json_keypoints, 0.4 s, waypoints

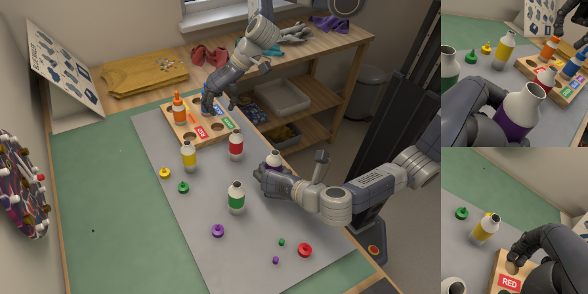R 497 -197 189, 0 -1 -100, 98 -19 0, 38, tips 14 20 124, 23 72 125, 6 73 125, -10 40 66, -22 39 59. L 437 -7 88, -42 -76 -50, -88 48 0, 20, tips 15 -27 124, 23 -59 125, 6 -63 124, -10 -40 60, -21 -40 54. Base. Camera 804 423 731, -31 -63 -71, -89 45 -1
{"right": {"points": [496.8, -196.2, 308.7, 468.6, -191.5, 188.7, 525.2, -202.6, 188.8], "thumb": [14.4, 20.2, 124.3], "index": [23.3, 72.4, 125.3], "middle": [6.5, 73.3, 125.2], "ring": [-10.2, 40.1, 66.0], "little": [-21.6, 39.2, 59.4]}, "left": {"points": [486.6, 84.0, 148.4, 419.3, 2.6, 88.1, 454.1, -16.6, 88.2], "thumb": [15.4, -26.5, 123.6], "index": [23.0, -59.1, 124.6], "middle": [5.9, -63.4, 124.4], "ring": [-9.8, -40.1, 59.6], "little": [-21.3, -39.6, 54.3]}, "base": [0.0, 0.0, 0.000]}

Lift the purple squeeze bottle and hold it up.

{"right": {"points": [514.1, -80.2, 307.2, 485.4, -77.8, 187.1, 543.2, -82.9, 187.2], "thumb": [14.6, 20.0, 124.3], "middle": [6.5, 73.3, 125.1], "ring": [-10.3, 40.4, 65.3], "little": [-21.1, 39.5, 58.6]}, "left": {"points": [505.5, 183.9, 193.2, 448.4, 96.0, 133.6, 469.5, 85.4, 133.7], "thumb": [16.3, -42.6, 119.0], "index": [22.0, -50.6, 121.6], "middle": [6.0, -55.9, 122.0], "ring": [-9.8, -41.7, 56.2], "little": [-21.1, -40.1, 52.5]}, "base": [-0.1, 0.0, 0.000]}
